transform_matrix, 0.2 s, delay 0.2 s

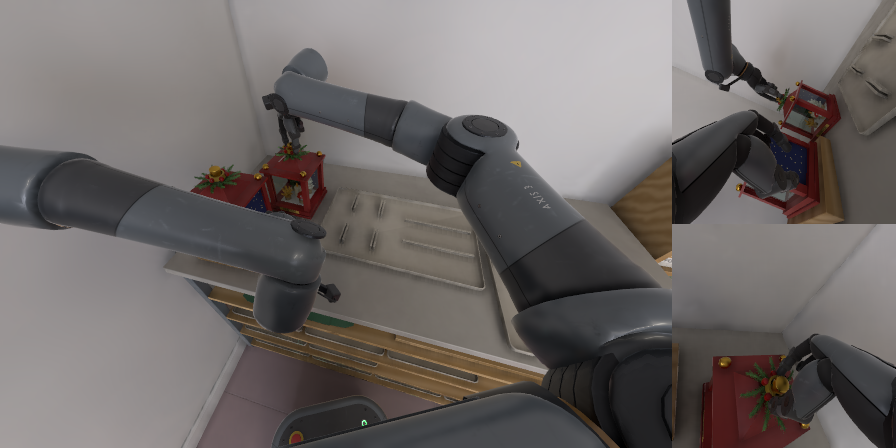R 759 -2 206, -1 1 -100, 95 31 -1, 18, tips 17 21 124, 25 68 125, 6 44 65, -13 42 58. L 461 59 144, 52 39 -76, -85 23 -46, 17, tips 17 -23 124, 25 -69 125, 6 -44 75, -13 -40 67. Base. Camera 129 -15 521, 68 -13 -72, -18 -98 0
right matrix: -0.314 0.949 -0.010 0.759 0.949 0.315 0.013 -0.002 0.016 -0.006 -1.000 0.206; gripper: 0.018; thumb: 0.017 0.021 0.124; index: 0.025 0.068 0.125; middle: 0.006 0.044 0.065; ring: -0.013 0.042 0.058
left matrix: 0.001 -0.854 0.520 0.461 -0.893 0.234 0.386 0.059 -0.451 -0.465 -0.762 0.144; gripper: 0.017; thumb: 0.017 -0.023 0.124; index: 0.025 -0.069 0.125; middle: 0.006 -0.044 0.075; ring: -0.013 -0.040 0.067
base: 0.000 0.000 0.000

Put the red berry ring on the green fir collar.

right matrix: -0.315 0.949 -0.010 0.759 0.949 0.315 0.013 -0.002 0.016 -0.005 -1.000 0.206; gripper: 0.024; thumb: 0.017 0.017 0.123; index: 0.025 0.071 0.125; ring: -0.013 0.041 0.059
left matrix: 0.001 -0.854 0.520 0.460 -0.893 0.234 0.386 0.059 -0.451 -0.465 -0.762 0.144; thumb: 0.017 -0.023 0.123; ring: -0.013 -0.040 0.066
